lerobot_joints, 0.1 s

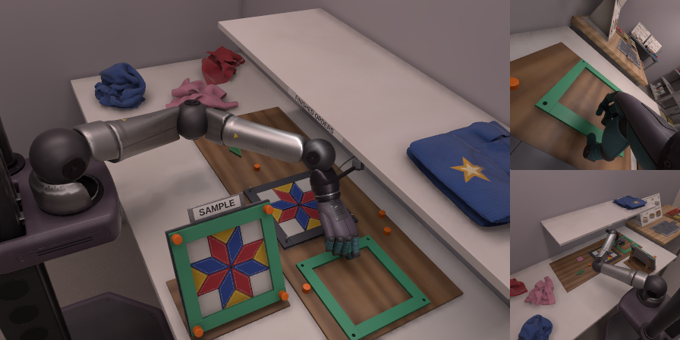R joints -19 100 -99 77 79 64 37, 596 -297 33, 0 -3 -100, 0 -100 3, 22, tips 16 19 108, 17 71 108, 6 43 75, -10 40 66, -21 39 60. Torso joints 645. Base. Camera 52 -810 851, 39 67 -64, 89 -45 7
{"j1.pos": -19.0, "j2.pos": 99.8, "j3.pos": -98.7, "j4.pos": 76.8, "j5.pos": 79.2, "j6.pos": 64.0, "j7.pos": 37.5, "grip.pos": 23, "thumb_x.pos": 16.4, "thumb_y.pos": 19.5, "thumb_z.pos": 107.7, "index_x.pos": 17.1, "index_y.pos": 70.7, "index_z.pos": 107.9, "middle_x.pos": 6.4, "middle_y.pos": 43.3, "middle_z.pos": 74.6, "ring_x.pos": -9.9, "ring_y.pos": 40.1, "ring_z.pos": 66.3, "little_x.pos": -21.5, "little_y.pos": 39.0, "little_z.pos": 59.8, "t1.pos": 644.8, "forward.pos": 0.0, "left.pos": 0.0, "turn_left.pos": 0.0}

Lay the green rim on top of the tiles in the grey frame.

{"j1.pos": -18.7, "j2.pos": 99.3, "j3.pos": -98.0, "j4.pos": 76.1, "j5.pos": 79.3, "j6.pos": 64.8, "j7.pos": 37.5, "grip.pos": 24, "thumb_x.pos": 15.9, "thumb_y.pos": 18.5, "thumb_z.pos": 107.4, "index_x.pos": 17.6, "index_y.pos": 67.3, "index_z.pos": 106.4, "middle_x.pos": 6.4, "middle_y.pos": 43.3, "middle_z.pos": 72.6, "ring_x.pos": -9.9, "ring_y.pos": 40.1, "ring_z.pos": 64.3, "little_x.pos": -21.3, "little_y.pos": 39.1, "little_z.pos": 58.2, "t1.pos": 644.8, "forward.pos": 0.0, "left.pos": 0.0, "turn_left.pos": 0.0}
